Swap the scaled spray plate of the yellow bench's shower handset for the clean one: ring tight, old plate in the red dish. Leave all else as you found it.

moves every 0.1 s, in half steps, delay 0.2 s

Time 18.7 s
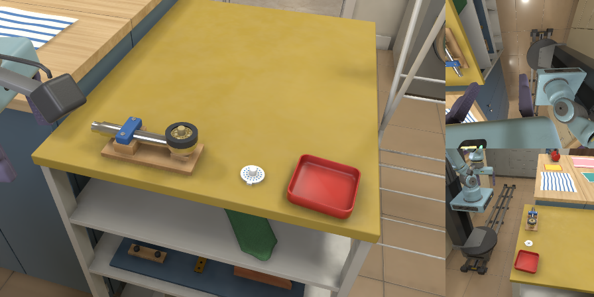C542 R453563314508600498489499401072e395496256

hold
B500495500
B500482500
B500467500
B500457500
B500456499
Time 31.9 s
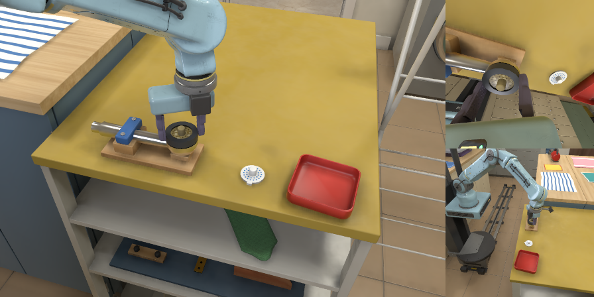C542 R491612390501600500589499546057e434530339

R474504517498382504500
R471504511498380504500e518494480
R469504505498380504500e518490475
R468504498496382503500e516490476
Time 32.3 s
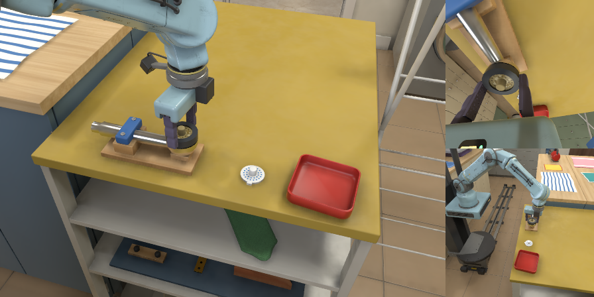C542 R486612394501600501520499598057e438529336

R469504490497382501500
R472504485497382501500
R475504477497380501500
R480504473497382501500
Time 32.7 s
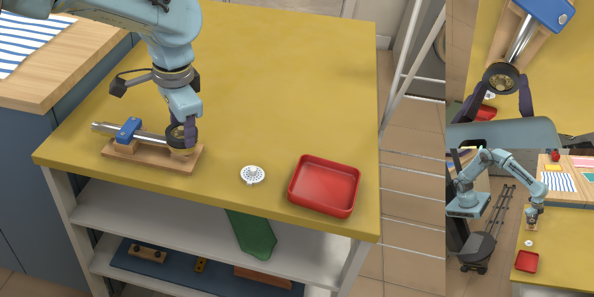C542 R480612393501600501437499578057e441526330

R486504469497386501500
R493504468497388501500
R499504469497392501500
R506504469497394501500
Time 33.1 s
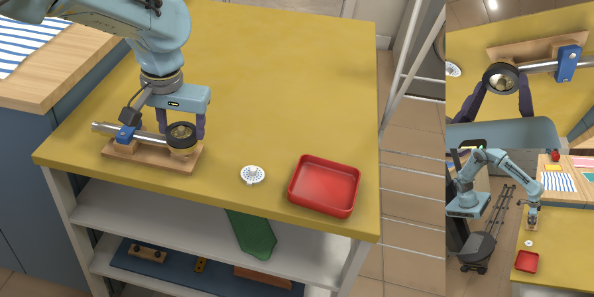C542 R477611388500600501400500502057e445523322

R509502471497396501500
R515504474499398502500e534510465
R519504478499398502500e535514468
R522502482497400501500e532516475
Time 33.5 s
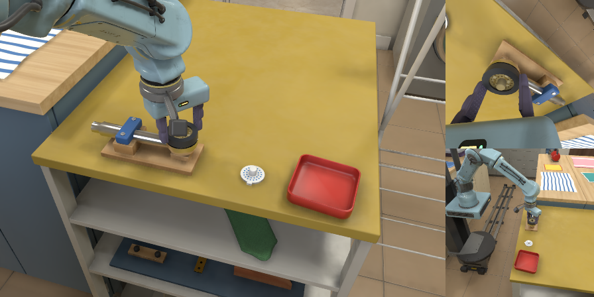C542 R479611382500600501428501431057e450523315

R524504487497402501500e539524474
R526504492499402502500e556544465
R526504497499406502500e560554466
R524504500500414500500e542544480
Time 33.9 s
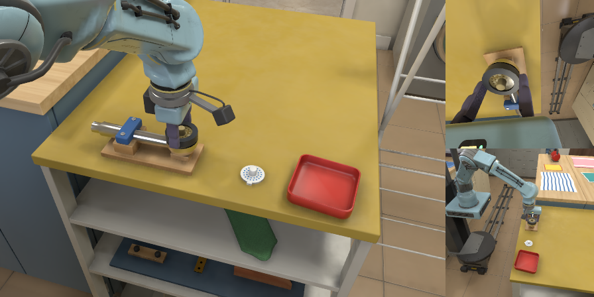C542 R484611380500600501493501400057e459529308

R518504504500434500500e522526495
R510504502498466499500e510512502
hold
hold
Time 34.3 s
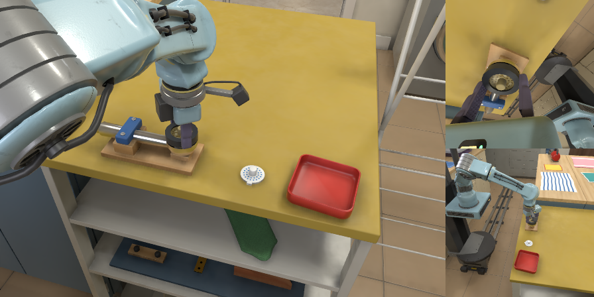C542 R487611380500600500539500408057e465535306

hold
R504504497500500500512
R503504495500506500500
R495504491498532499500
R486498493498562499500
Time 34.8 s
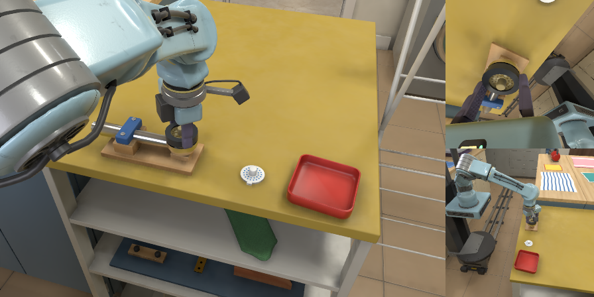C542 R487612380500600500538501407064e465535305

R478498496498582499500e461460517
R474500499500592500500e439446535
R471498506501598498500e441454536
R475498510499598497500
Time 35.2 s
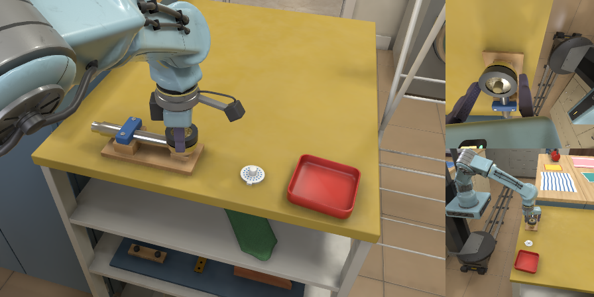C542 R483612379499600500482500402069e457527309

R480500515498600499500
R479500521500600500500
R483500523501600498500
R489500528499604497500
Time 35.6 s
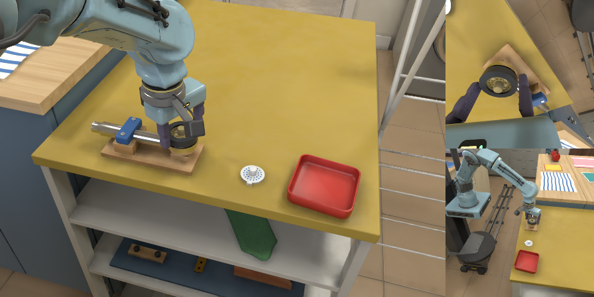C542 R478612382499600500420500441069e449523316

R494500531498606499500
R499500530500606500500e481510535
R506500529500610500500e484514534
R514502531498614499500e484518539
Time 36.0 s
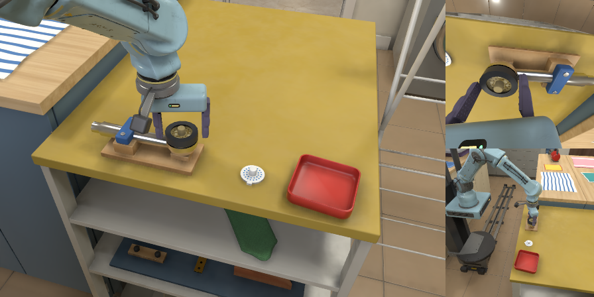C542 R476612388500600500401500516069e443523324

R519502529498616499500
R525500523501616498500
R529500514501618498500
R532500508498616499500
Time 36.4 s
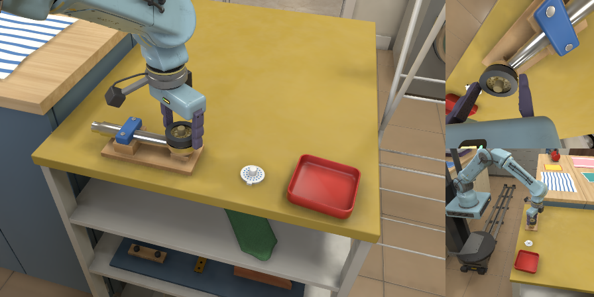C542 R480612394500600500449500586069e440527332

R534500503498616499500
R533500496501616498500
R531500486501616498500
R527500480500618500500e497506507
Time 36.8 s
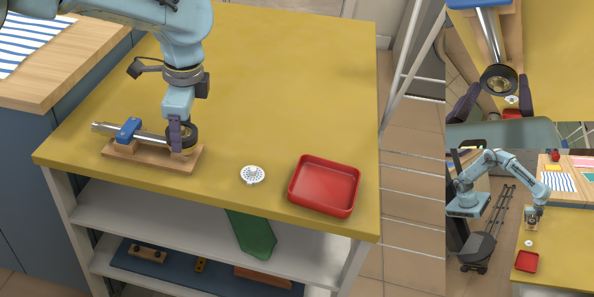C542 R487612395500600500534500594069e437531338

R523502475500618500500
R516500470501616498500
R508498468499616497500
R503500466498618499500
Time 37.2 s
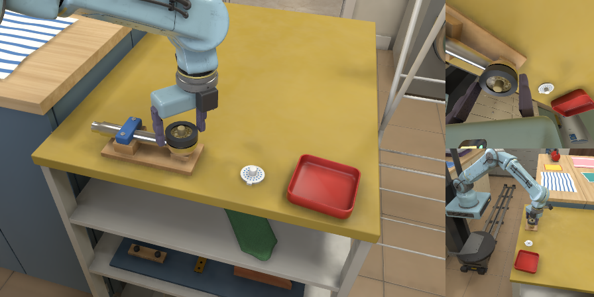C542 R492612390500600500594500533069e435531339

R497500465500618500500
R489500468501616498500
R480500473501616498496e461486513
R477500483500604500500
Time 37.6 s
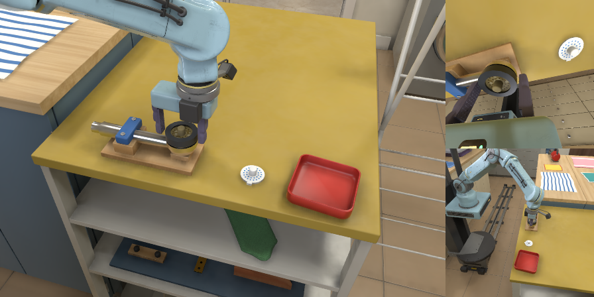C542 R491612382500600500585500447069e428529342

R478498490500586500481
R483500499500554500500e468506520
R494500499499522497500
hold
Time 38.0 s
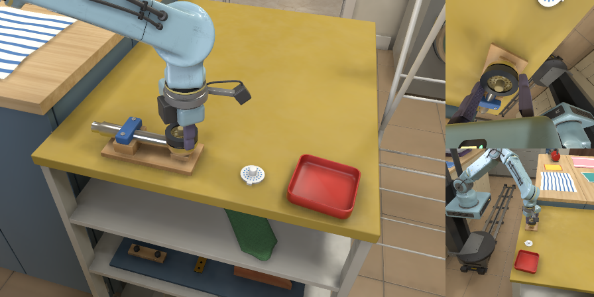C542 R486612380499600501537501407058e420528346

hold
R507500499498478499500
R514500502498448499500
R520500509498418499500
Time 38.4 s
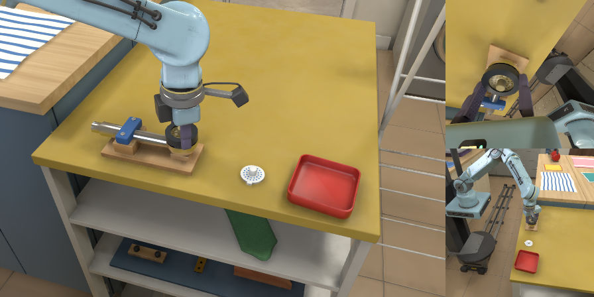C542 R486612381500600501540501408057e420529346

R521500517499396502500
R518500522499384502500
R514500527500380500500
R506500529500380500500
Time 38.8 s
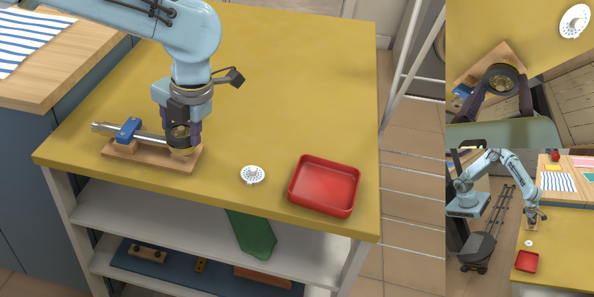C542 R490612384500600500590500457057e428529343

R500500529500382500500
R493502528501382503500
R485502526501382503500
R481500522501382503500
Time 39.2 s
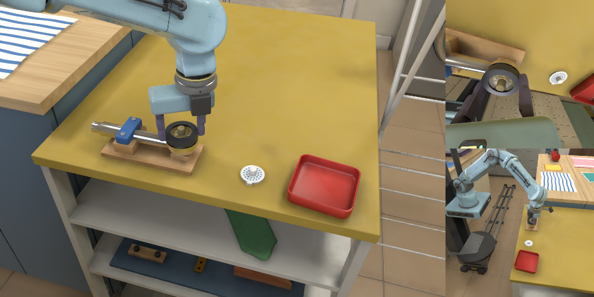C542 R491612390500600500590500544057e434531340

R476502518499384502500e520496481
R473500511499382502500e517492479
R469502505498382504500e512490479
R470500499498384504500
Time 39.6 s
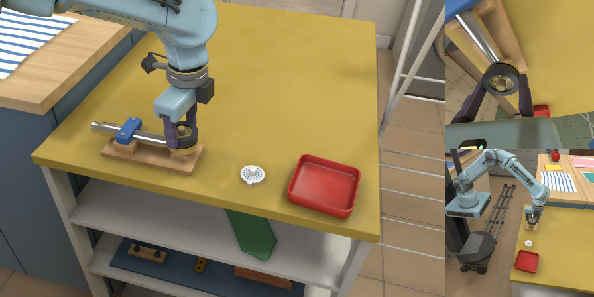C542 R486612394501600501522499598057e437529336

R469500490498382504500
R472500485499384502500
R477500478499384502500
R481500474499386502500
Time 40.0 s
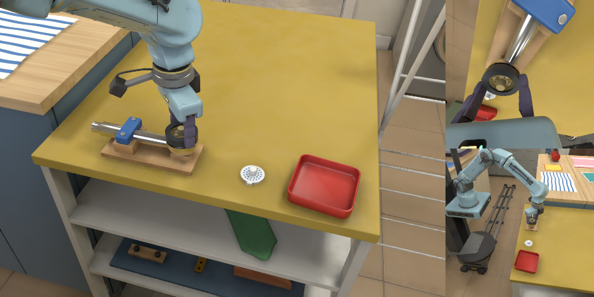C542 R480612393500600501437500578057e440526330

R487500472499388502500
R492500470499392502500
R498500471499394502500
R506500469499394502500e530500461
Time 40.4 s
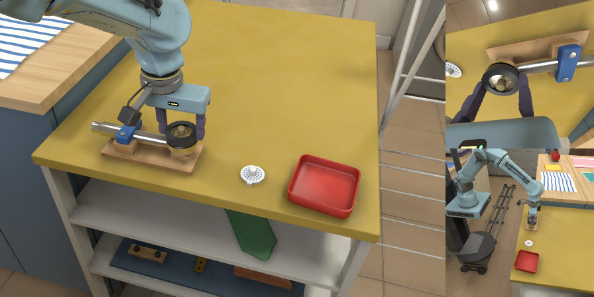C542 R477612388500600501400500504057e444523323

R509500471499398502500e532504464
R514500476497398501500e531506468
R518500480497400501500
R521500483499404502500
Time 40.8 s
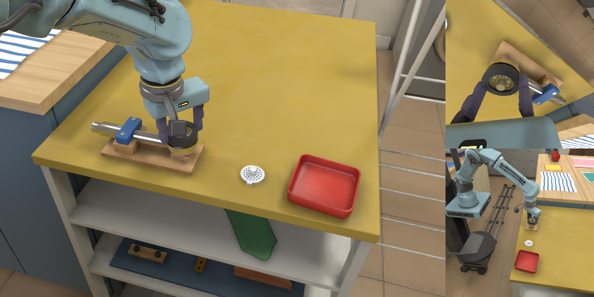C542 R479611382500600501427501431057e450523315

R524500487499404502500e534522474
R526498492499402502500e552540465
R525496499499406502500e559550464
R522492501500418500500e541538479
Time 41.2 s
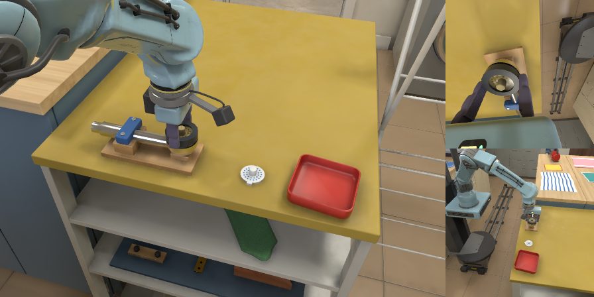C542 R484611380500600501493501400057e458528309

R516492503500436500500e519520493
R510496502500464500500
hold
hold
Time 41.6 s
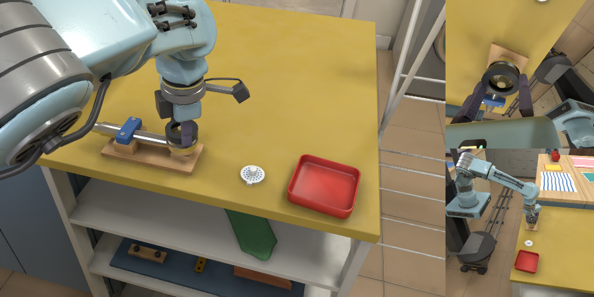C542 R487610380500600500539500408057e464534306

hold
hold
hold
R497502501
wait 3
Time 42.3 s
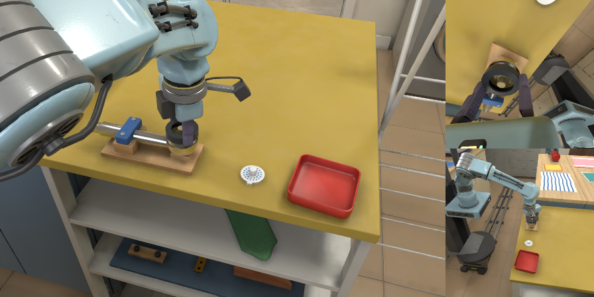C542 R487610380500600500540501408057e464534306

hold
R499486502
R499472506
R494472532
